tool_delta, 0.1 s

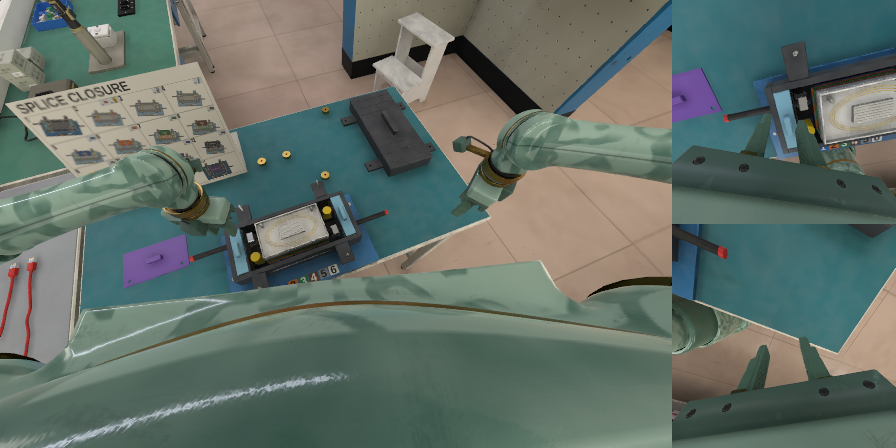R 302 472 261, -1 100 1, 56 0 83, 42. L -263 484 197, 1 100 0, 100 -1 -8, 34. Base. Camera 615, 0 92 40, 100 0 0

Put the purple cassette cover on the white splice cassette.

R500500500 L492466500500500466500 B500500500
